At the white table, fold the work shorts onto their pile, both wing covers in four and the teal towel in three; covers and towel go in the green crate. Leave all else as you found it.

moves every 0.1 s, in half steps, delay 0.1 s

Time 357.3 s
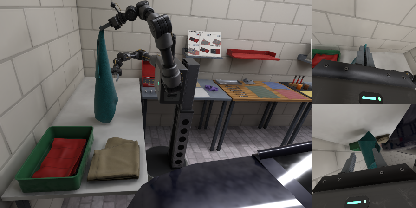C528 R411658635496553415600500496050e464618735 L411542555412547504505501600004e504527504

hold
hold
hold
hold
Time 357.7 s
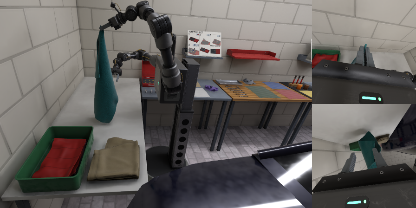C528 R411658635496553415600500496050e464618735 L411542555412547504505501600004e504527504

hold
hold
hold
hold
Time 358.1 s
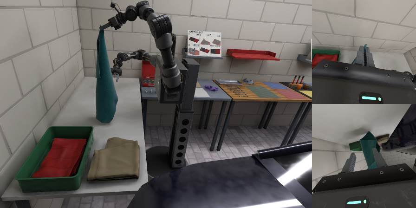C528 R411658635496553415600500496050e464618735 L411542555412547504505501600004e504527504

hold
hold
hold
hold
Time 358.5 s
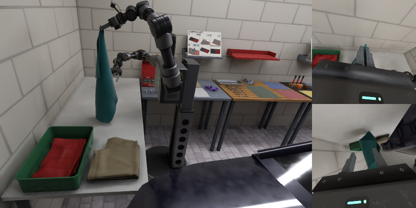C528 R411658635496553415600500496050e464618735 L411542555412547504505501600004e504527504

hold
hold
hold
hold
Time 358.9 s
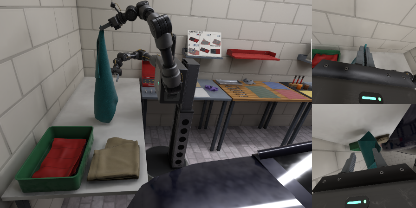C528 R411658635496553415600500496050e464618735 L411542555412547504505501600004e504527504

hold
hold
hold
hold
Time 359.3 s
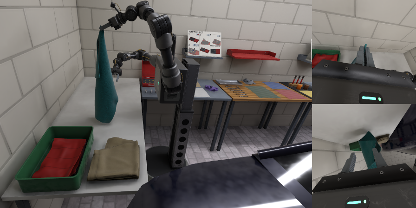C528 R411658635496553415600500496050e464618735 L411542555412547504505501600004e504527504

hold
hold
hold
hold
